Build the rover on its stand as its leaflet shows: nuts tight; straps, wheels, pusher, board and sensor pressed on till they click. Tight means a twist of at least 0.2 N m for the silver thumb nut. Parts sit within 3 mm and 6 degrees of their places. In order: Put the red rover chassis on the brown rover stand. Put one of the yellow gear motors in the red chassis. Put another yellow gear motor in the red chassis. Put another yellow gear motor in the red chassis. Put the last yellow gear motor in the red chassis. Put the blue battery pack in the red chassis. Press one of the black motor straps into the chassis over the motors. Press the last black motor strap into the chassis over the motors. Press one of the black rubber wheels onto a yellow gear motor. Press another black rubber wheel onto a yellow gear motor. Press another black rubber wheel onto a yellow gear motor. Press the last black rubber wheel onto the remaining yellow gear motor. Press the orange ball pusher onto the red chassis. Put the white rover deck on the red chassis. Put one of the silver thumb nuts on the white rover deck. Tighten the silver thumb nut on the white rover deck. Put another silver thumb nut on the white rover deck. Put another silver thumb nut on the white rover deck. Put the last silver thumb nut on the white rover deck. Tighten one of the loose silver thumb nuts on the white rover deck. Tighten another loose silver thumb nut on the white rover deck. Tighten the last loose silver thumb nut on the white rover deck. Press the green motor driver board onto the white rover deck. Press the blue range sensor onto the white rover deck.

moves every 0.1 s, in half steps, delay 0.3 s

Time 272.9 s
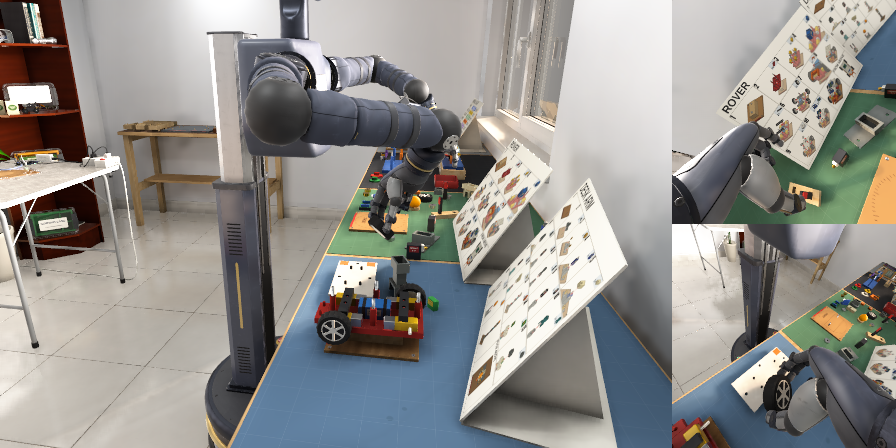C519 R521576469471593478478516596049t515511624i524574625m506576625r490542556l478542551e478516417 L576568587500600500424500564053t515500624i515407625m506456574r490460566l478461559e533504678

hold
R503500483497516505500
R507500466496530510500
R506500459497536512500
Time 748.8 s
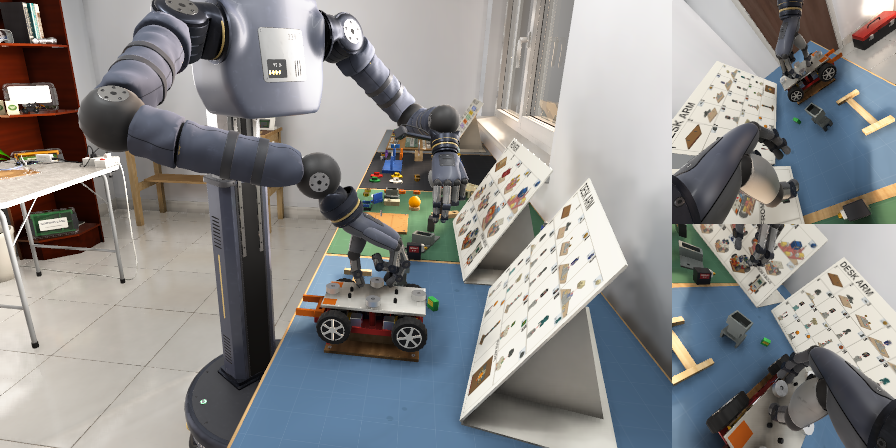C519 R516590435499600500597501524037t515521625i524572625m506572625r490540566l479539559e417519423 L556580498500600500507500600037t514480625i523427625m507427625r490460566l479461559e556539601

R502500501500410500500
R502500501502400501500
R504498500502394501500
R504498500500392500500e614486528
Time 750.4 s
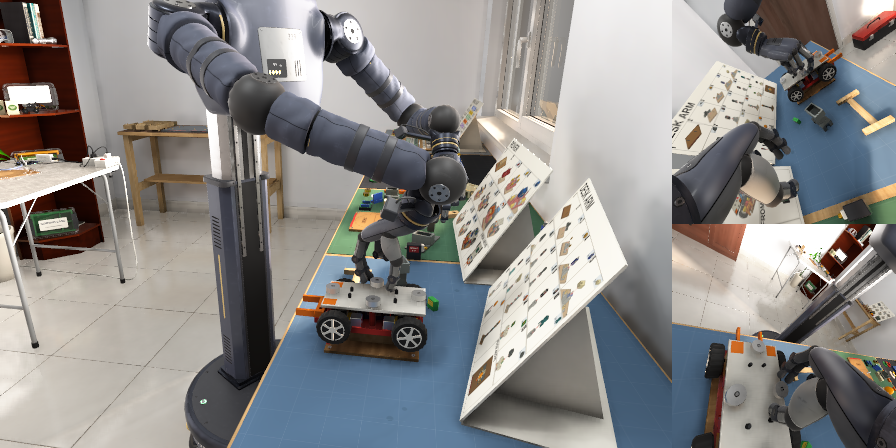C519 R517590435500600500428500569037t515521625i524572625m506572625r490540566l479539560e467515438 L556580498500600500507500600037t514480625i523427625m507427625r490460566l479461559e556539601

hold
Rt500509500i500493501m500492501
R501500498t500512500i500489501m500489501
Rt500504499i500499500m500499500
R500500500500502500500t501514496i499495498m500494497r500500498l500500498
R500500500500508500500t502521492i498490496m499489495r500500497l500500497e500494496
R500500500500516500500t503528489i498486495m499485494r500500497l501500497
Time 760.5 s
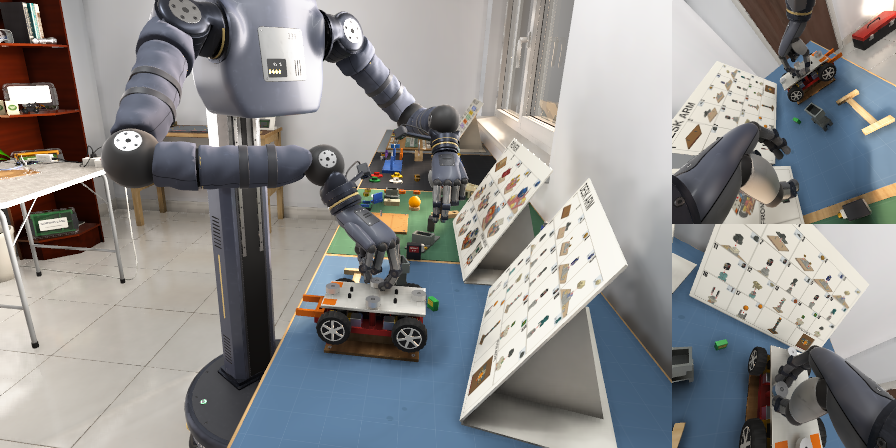C519 R516590436500600501574500432017t514532624i524563625m507564625r490542556l478542551e418537435 L556580498500600500507500600037t514480625i523427625m507427625r490460566l479461559e556539601

R503500499499600502500t503517495m499492497
R502502501499568502500i499493498
R501502503499526502500t503515495m500493497
R500500500499504502500t503513496i499494498m500494498
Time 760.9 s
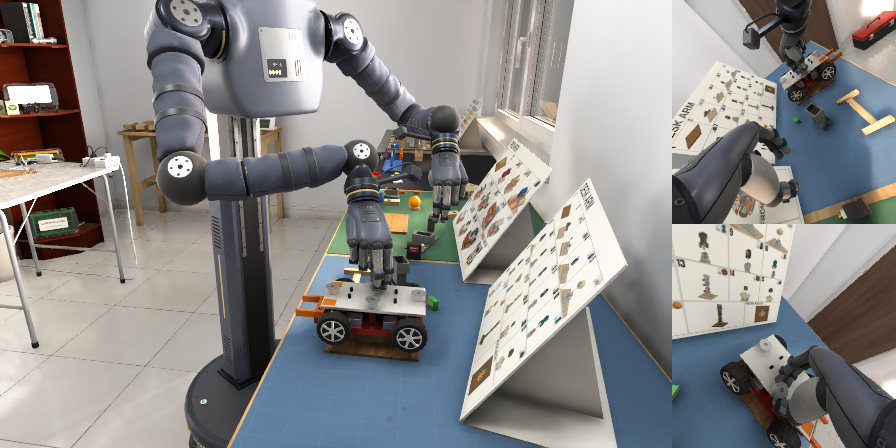C519 R516590436501600501504501400017t514531624i524563625m506564625r490543556l478542551e435548448 L556580498500600500507500600037t514480625i523427625m507427625r490460566l479461559e556539601

Rt503511497i499496499m500495498
Rt503511497
Rt503512497i499495499
Rt502511497
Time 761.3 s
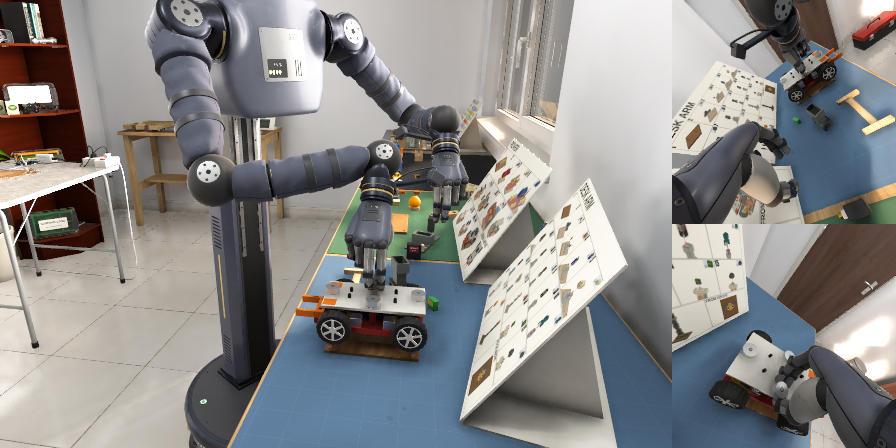C519 R517590436500600500474500403017t514531624i524563625m506564625r490543556l478542551e443550454 L556580498500600500507500600037t514480625i523427625m507427625r490460566l479461559e556539601

hold
Ri499495498
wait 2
Rt502506498i499497499m500497499
R500498500500498500500t500501500i500499500m500499500
R500496500500490500500t500499500i500501500m500501500
R500496500500480500500t500498500i500503500m500503500
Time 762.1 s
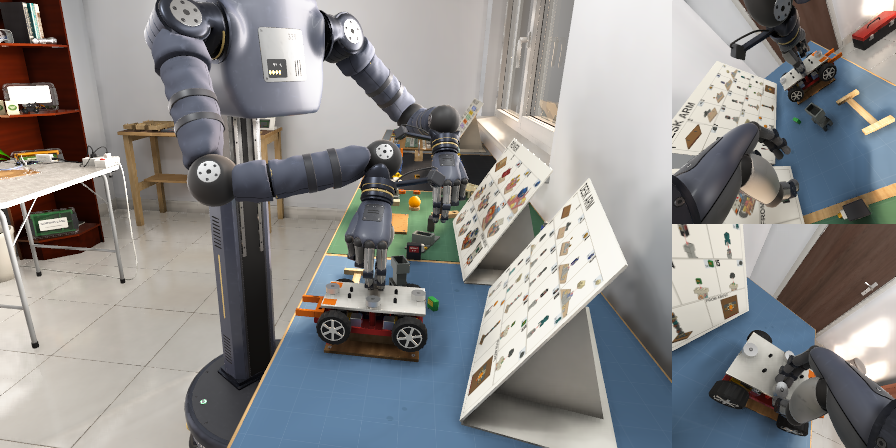C519 R517590436500600500474500403018t514531624i524563625m506564625r490543556l478542551e443550454 L556580498500600500507500600037t514480625i523427625m507427625r490460566l479461559e556539601

R498496499500464500500t500497500i500504500m500504500e468490471
R498498499500450500500t500494500i500506500m500506500r500499501l500499501
R498502499500454500500t501493500i500506500m500506500r500499502
R499504502501470498500i500505500r500499505l501498505
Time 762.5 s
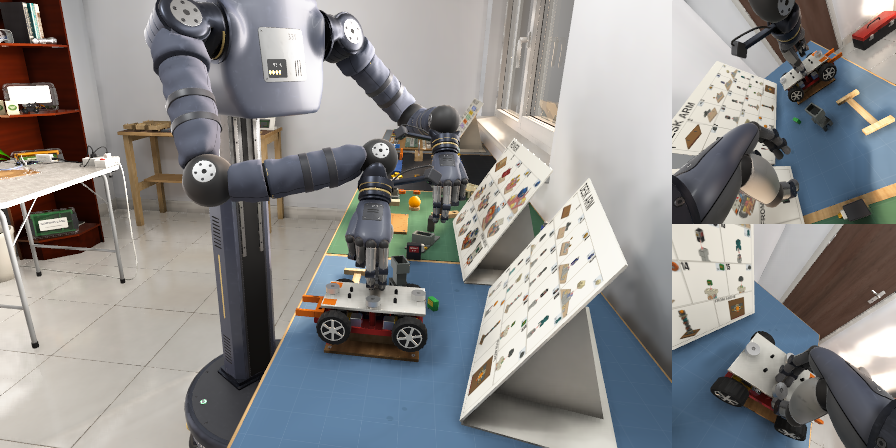C519 R517590436500600500490500401024t514528624i524566625m506567625r490543556l478542551e439549450 L556580498500600500507500600037t514480625i523427625m507427625r490460566l479461559e556539601

R499504502501486498500r500499504l501499504
Rr500499507l501499506
hold
Rr500499504l500499503
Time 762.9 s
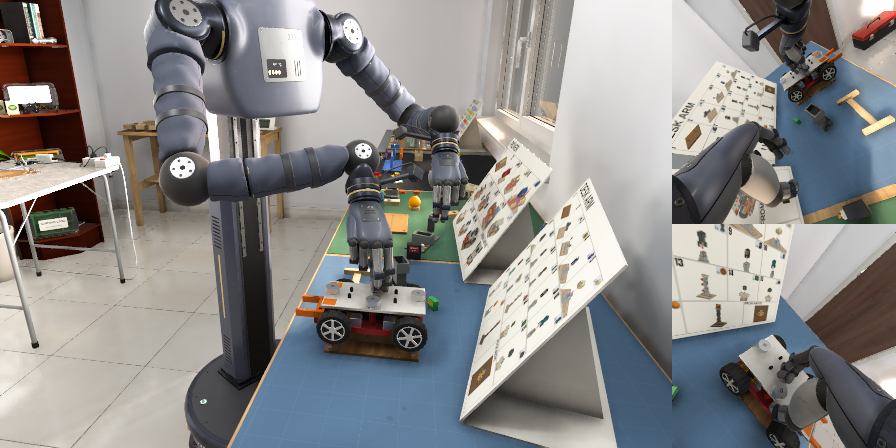C519 R516590436500600500514500401036t515522624i524572625m506573625r490541559l478540554e433547447 L556580498500600500507500600037t514480625i523427625m507427625r490460566l479461559e556539601

hold
Rr500500501l500500501
hold
hold
Rt500508500i500492500m500491500
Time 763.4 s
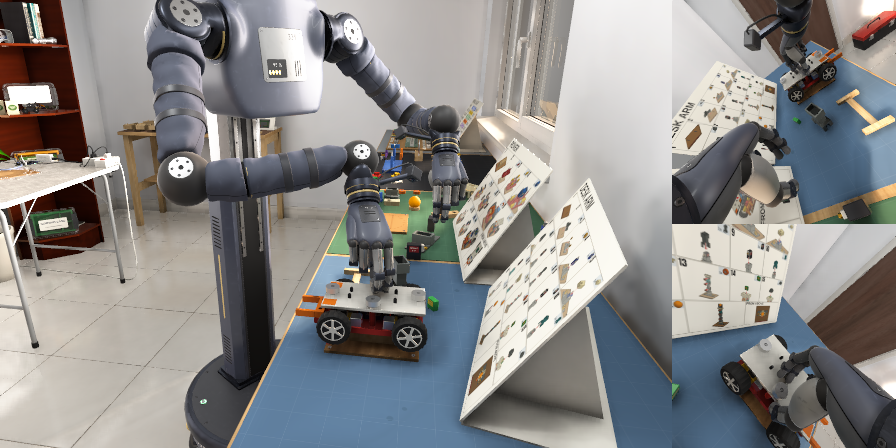C519 R516590436500600500514500401037t515521624i524573625m506573625r490540566l479539559e433547446 L556580498500600500507500600037t514480625i523427625m507427625r490460566l479461559e556539601

Rt500503500i499499500m500498500
Rt501513498i499494499m500494498r500500498l500500498
R500498500500502500500t500503500i500495500m500495500r500500501l501500500
Ri500496500m500496500r500500501l500500501
R500500500500504500500t500496501i500497501m500497501l500500501
R500500500500514500500t500503499i500498499m500498499
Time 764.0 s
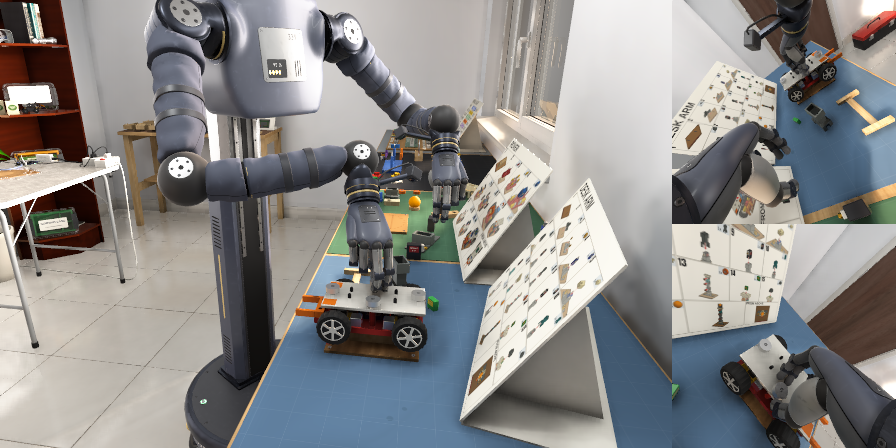C519 R516590436500600500514500401027t515527624i523569625m506568625r490540565l479539559e433547446 L556580498500600500507500600037t514480625i523427625m507427625r490460566l479461559e556539601

R502500501500526500500t501515496i499493498m500493497r500500497l500500498
R502500501499542502500t502524492i499489496m500489495l501500497
R502500501499552502500t503523492m500489495r500500497e547506527
R500500500500536500500t503523491i498489496m500488495r500500497l501501497
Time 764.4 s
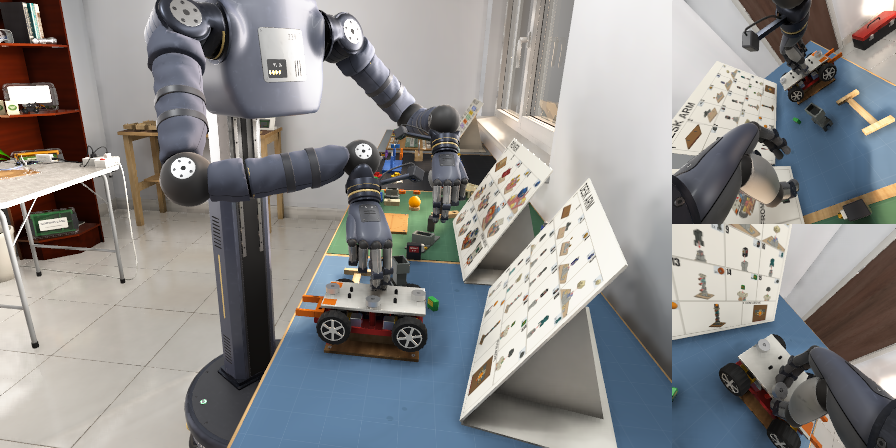C519 R516590436500600500509500400021t515528624i524564625m506564625r490540566l479539560e434548447 L556580498500600500507500600037t514480625i523427625m507427625r490460566l479461559e556539601

Rt503524491m499487495
Rt503523491r500500497l500500498
Rt503522492m499488495r500500497l500500498
Rt503520493i499490497m500490496l500500498
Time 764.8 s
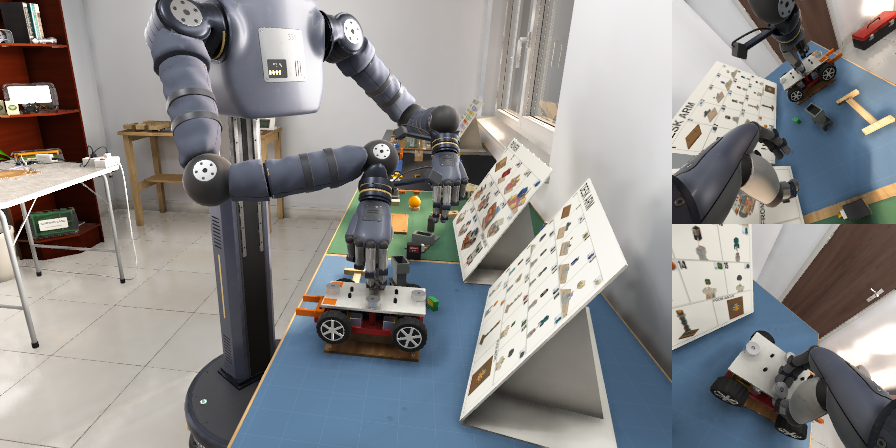C519 R517590436500600500479500402016t515532623i524562625m506563625r490540563l479539556e442549452 L556580498500600500507500600037t514480625i523427625m507427625r490460566l479461559e556540601

Rt502519493i499491497m501491496r500501497l500501498
Rt502518494l500501498
Rt502517494i498492497m500492496
Ri498492498m499492497r499501499l500501499
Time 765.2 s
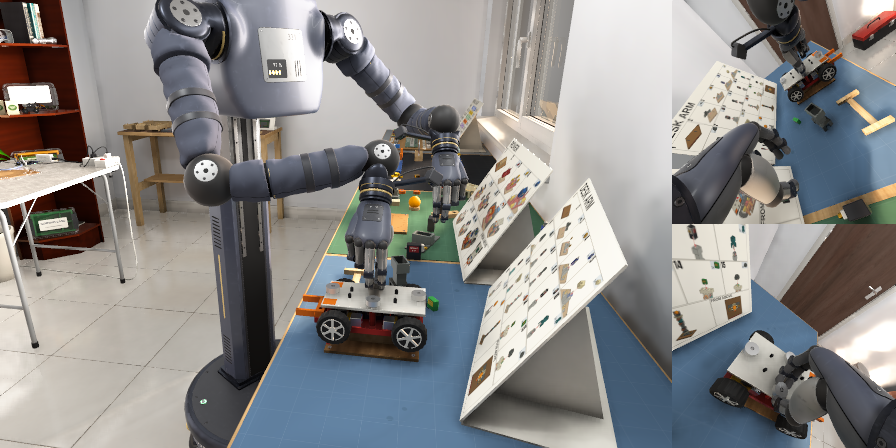C519 R517590436500600500478500402016t515531624i524562625m505562625r491540559l479540554e442549452 L556580498500600500507500600037t514480625i523427625m507427625r490460566l479461559e556539601

Rt501517495l500501499
hold
Rt501514496i499493498m500494498r500501499
R500500500500498500500t500505499i500498499m500498499r501500500
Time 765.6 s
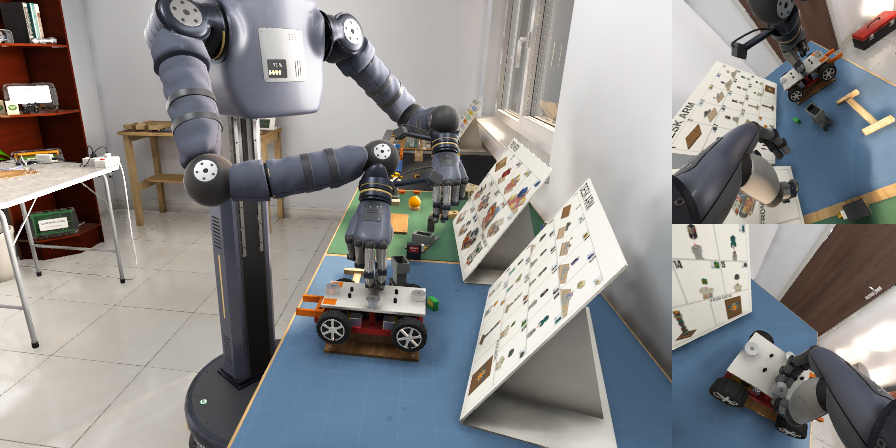C519 R517590436500600500478500402017t516531624i523563625m506563625r490542557l478541551e442549452 L556580498500600500507500600037t514480625i523427625m507427625r490460566l479461559e556539601

R500500500500494500500t500499500i500501500m500501500
R500500500500492500500t500498500i500502500m500502500r500499501l500500501
R500500500500494500500t500497500i500503500m500503500
R500500500500496500500t500496500i500504500m500504500
Rt500493500i500507500m500507500r500499502l500499501
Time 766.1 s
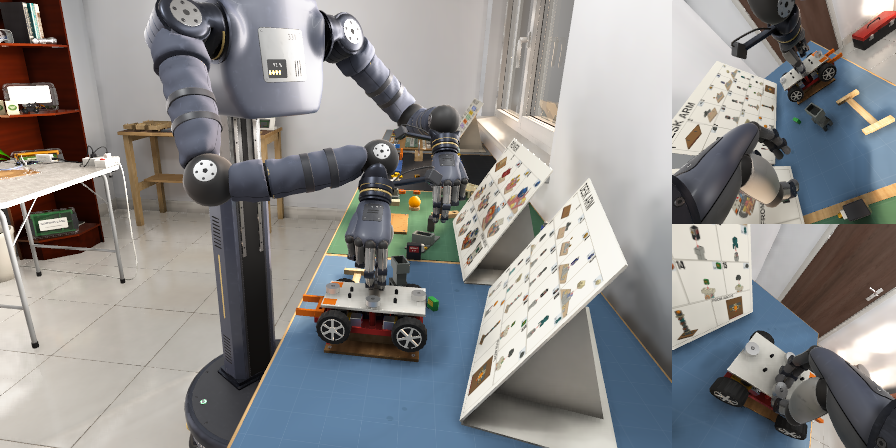C519 R517590436500600500481500402019t516529624i524564625m505564625r491542556l478542551e441549452 L556580498500600500507500600037t514480625i523427625m507427625r490460566l479461559e556539601

Rm501506500r500499506l501497503
Rl500499503
Rt499498500i500502500l501498504
Rr500500502l501499505
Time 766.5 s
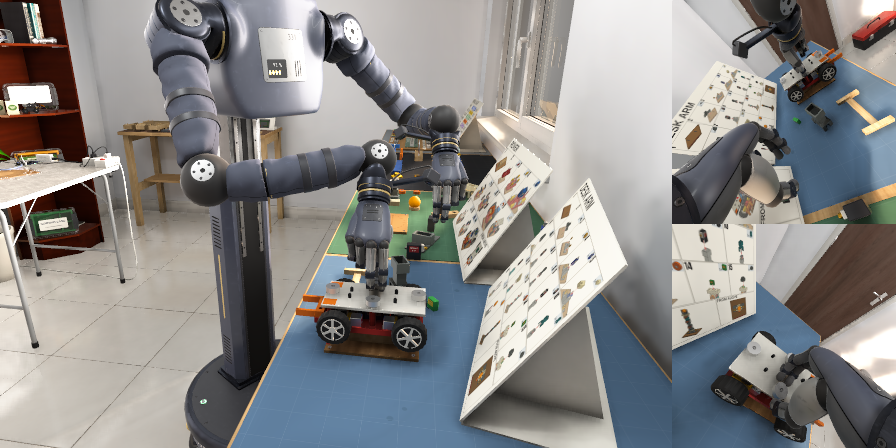C519 R517590436500600500484500401028t516525624i524569625m505568625r490541558l478542552e441549451 L556580498500600500507500600037t514480625i523427625m507427625r490460566l479461559e556539601

Rr500500502
Rr500500502l500500502
Rr500500502
hold
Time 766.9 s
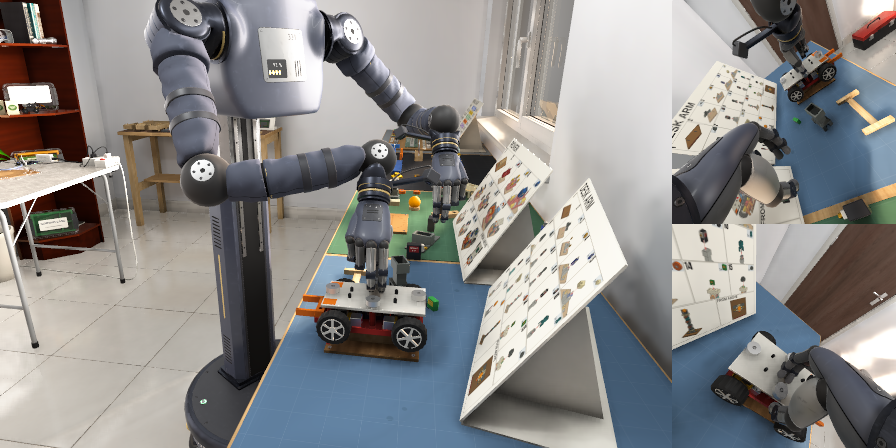C519 R517590436500600500484500401036t515521624i524573625m506572625r490540563l479539557e441549451 L556580498500600500507500600037t514480625i523427625m507427625r490460566l479461559e556539601

Rl500500501
Rt500504500i500497500m500496500
Rt500511500i500489500m500489500
hold
R500500500500502500500t501507499i500497500m500497499r500500499l500501499
Rt502516495i499494498m499493497r500500497l501501498
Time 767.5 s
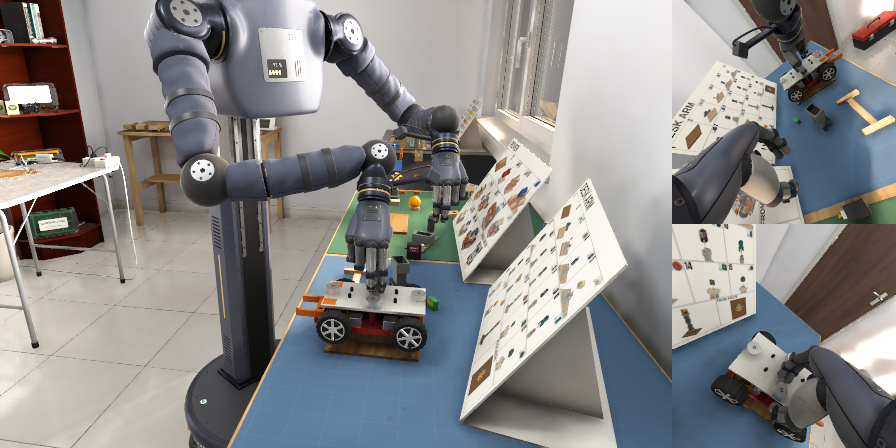C519 R517590436500600500484500401035t515522624i524572625m506572625r490540566l479539560e441549451 L556580498500600500507500600037t514480625i523427625m507427625r490460566l479461559e556539601

R500500500500502500500t502520493i498492497m499491496l501500497
R500500500500504500500r500500497l501500497
R498498499500514500500t502519494i499491498m500490497r500500497
R498498499500520500500t502518494r500500497l500500498
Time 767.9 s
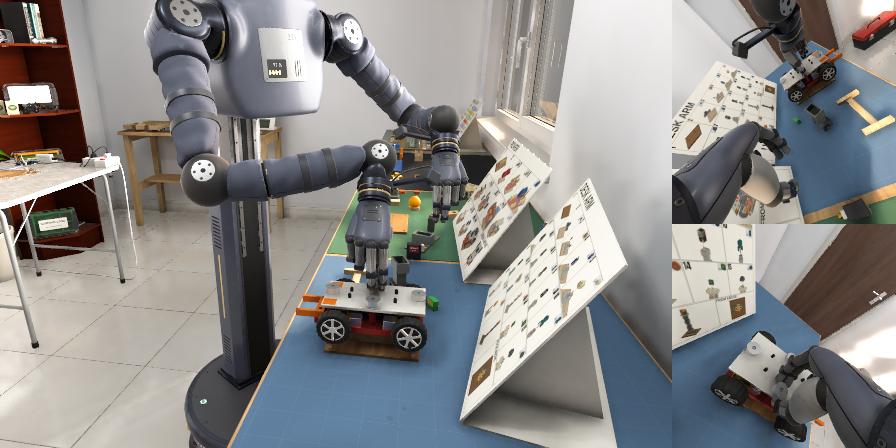C519 R517590436500600500483500401019t515531624i524564625m506564625r490540565l479539559e441549452 L556580498500600500507500600037t514480625i523427625m507427625r490460566l479461559e556539601

R500500500500514500500t502517494i499492497r500500497l500500498
R500500500500506500500t501516495i499493498m500491497r500500497l500500498
Rt501514496i499495498m500493497l500501498
Rr499501498l500501498
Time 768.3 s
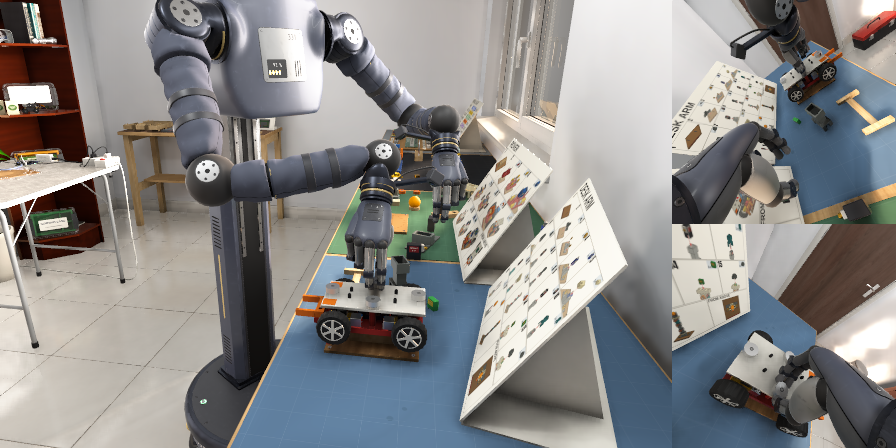C519 R517590436500600500473500404016t515532624i524563625m506563625r491540561l479539555e443549454 L556580498500600500507500600037t514480625i523427625m507427625r490460566l479461559e556539601

Rt501512496l500501498
Ri499496499m500494498
Rr500501499l500501499
Rl500501499
hold
Ri499495498m500493497r500501499
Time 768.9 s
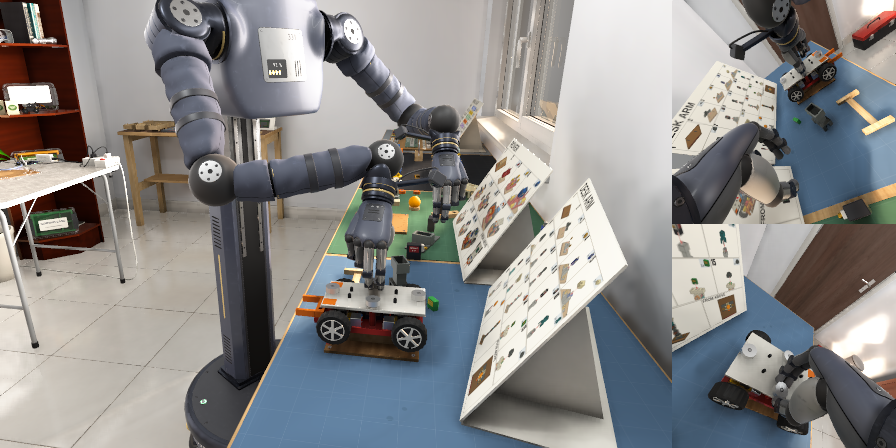C519 R517590436500600500472500404017t515531624i524563625m506564625r490541557l478541552e444549454 L556580498500600500507500600037t514480625i523427625m507427625r490460566l479461559e556539601

hold
Rt501510498i499496499m500495498
Rt500503499i500499500m500498499
R500498500500498500500t500499500i500501500m500501500r500499501
Rt500498500i500502500m500502500
R500500500500498500500t500497500i500504500m500503500
Rt500496500i500505500m500504500
Rt500493500i500506500m500507500r500500503l500499504
Ri500505500r500499503l500499503
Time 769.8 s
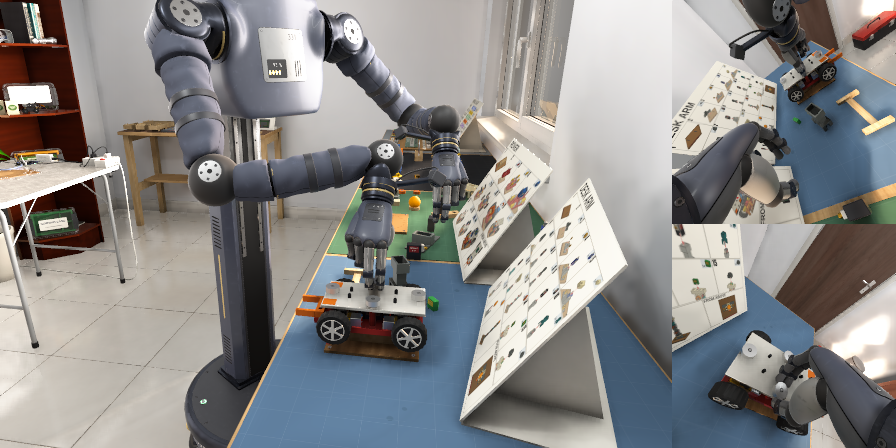C519 R517590436500600500473500404021t515529624i524564625m506565625r490541557l478542551e443549453 L556580498500600500507500600037t514480625i523427625m507427625r490460566l479461559e556539601

Rr500501505l501498506
Rr500499505
Rl500500503
Rr500499503l500500502
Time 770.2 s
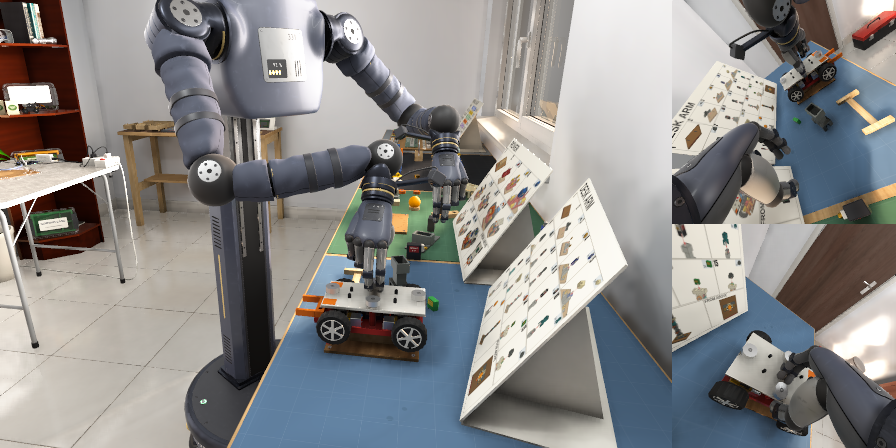C519 R517590436500600500473500404035t515522624i524572625m506572625r490540560l478540554e443549453 L556580498500600500507500600037t514480625i523427625m507427625r490460566l479461559e556539601

hold
Rr500500502
Rl500500501
hold
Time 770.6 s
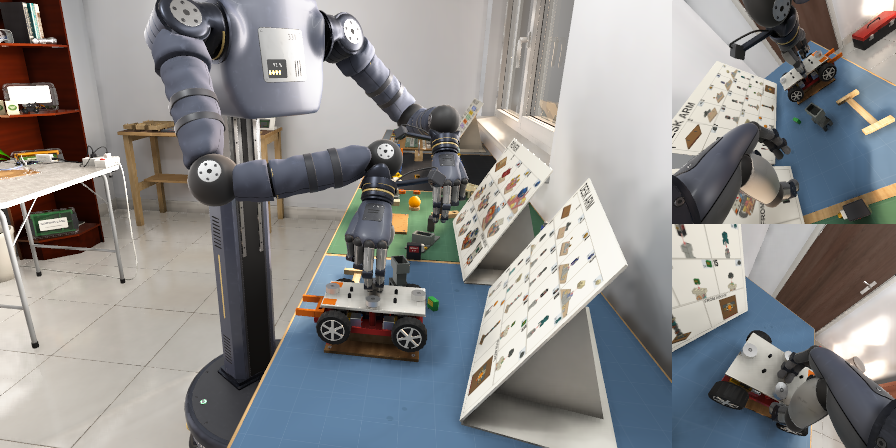C519 R517590436500600500473500404036t514521624i524572625m506573625r490540565l478539559e443549453 L556580498500600500507500600037t514480625i523427625m507427625r490460566l479461559e556539601

Rt501503500i500498500m500496500
Rt501511500i500490500m500489500
Rm500489500
Rt500502500i499500500m500499499
Rt501511497i499497499m500495497r500501498l501500498
Rt502521492i499492497m499490495r500500497
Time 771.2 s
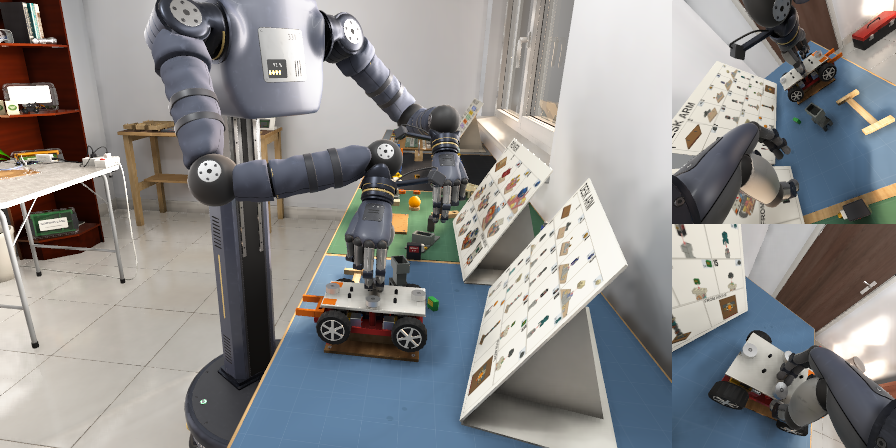C519 R517590436500600500473500404024t515528624i524567625m506566625r490540566l478539560e443549453 L556580498500600500507500600037t514480625i523427625m507427625r490460566l479461559e556539601

Rt503526490i499488496m499487495l501500497
Rr500500497
Rt501519494i499492498m500489497r500500497l501500498
Rr500500497l500500498
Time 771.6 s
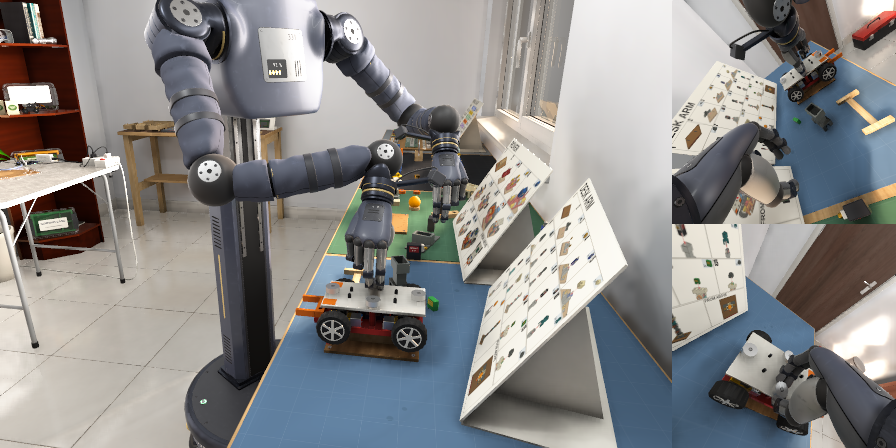C519 R517590436500600500473500404017t516532623i523564624m506564624r490540564l479539558e443549453 L556580498500600500507500600037t514480625i523427625m507427625r490460566l479461559e556540601

Rm500490496r500500497l500500498
Rt501518494i499493498m500491496r500500497l500500498
Rt501516495i499494499m500492497l500501498
Rt501514495i499495499m500493497r500501498l500501498
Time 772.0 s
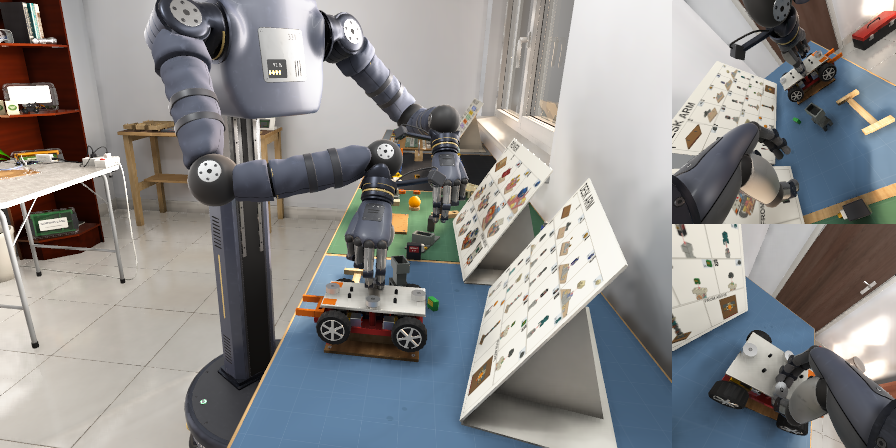C519 R517590436500600500473500404017t516532624i524563624m506563625r491540561l479539555e443549453 L556580498500600500507500600037t514480625i523427625m507427625r490460566l479461559e556539601

Rl500501498
Rt501510497i499497499m500495498
R500500500t500504499i500499499m500498499l500500501
Rt500499500i500501500m500501500r500499501
R500500500500502500500t500498500i500502500m500502500
Rt500497500i500503500m500503500
Rt500496500i500504500m500504500
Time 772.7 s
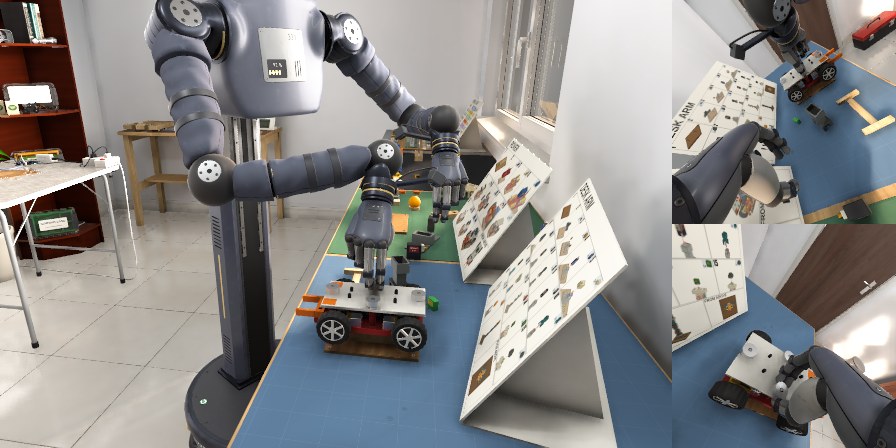C519 R517590436500600500473500404019t516530624i523564625m506564625r491540558l478541553e443549453 L556580498500600500507500600037t514480625i523427625m507427625r490460566l479461559e556539601

Rt500493500i500506500m500507500r500500502l501499502
Rr500500505l500499504
Rt500496500i500504500r499501504l500499504
Rr499501503l500500504
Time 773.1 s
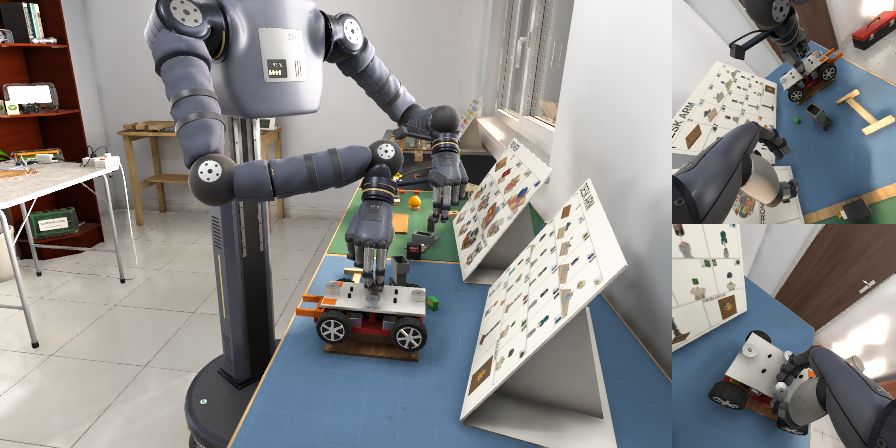C519 R517590436500600500472500404026t515527624i523568625m506568625r491540559l478540553e443549454 L556580498500600500507500600037t514480625i523427625m507427625r490460566l479461559e556539601

Ri500501501r500500503l500500502
Rr500500502l500500502
Rr500500502
hold
hold
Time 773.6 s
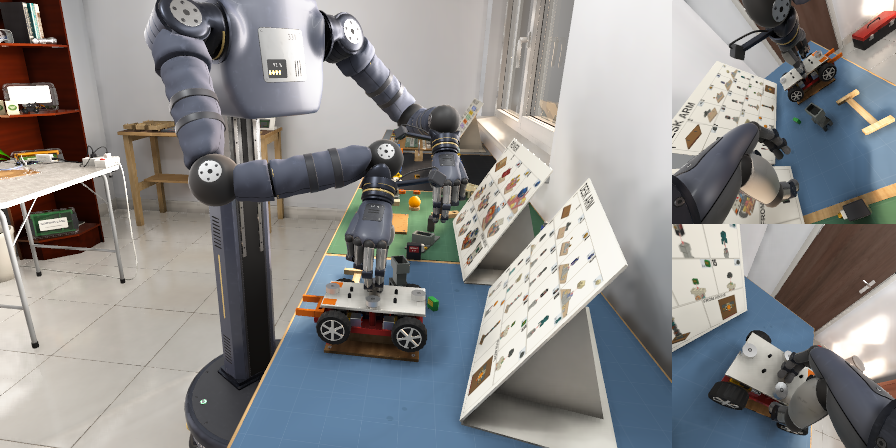C519 R517590436500600500472500404036t515521624i523573626m506573625r490540565l478539559e443549454 L556580498500600500507500600037t514480625i523427625m507427625r490460566l479461559e556539601

Rt500507501i500491500m500492501l501500500
Rt500511501i500489500m500489501
Rt500503500i500497500m500499500
Rt501515496i499492498m499493497r500500498l500500498
Rt501518494i499490497m499491496r500500497
Rt502524491i498486495m499487495l501500497
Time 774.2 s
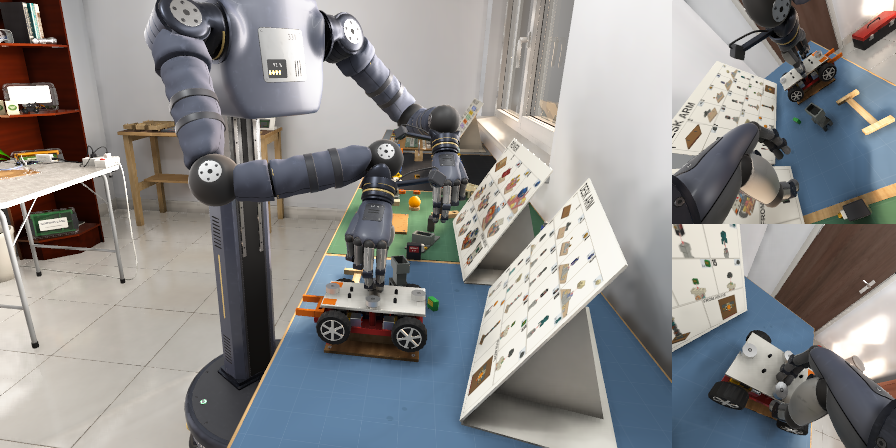C519 R517590436500600500472500404024t515527625i524566626m507567626r490540566l479539560e443549454 L556580498500600500507500600037t514480625i523427625m507427625r490460566l479461559e556539601

Rt503527489i498485495m500487495r500500497
Rt503525490i498486495m500489495r500500497l501501498
Rt502524491i498487496m500490496l500500498
Rt502522492i498488496r500500497l500500498
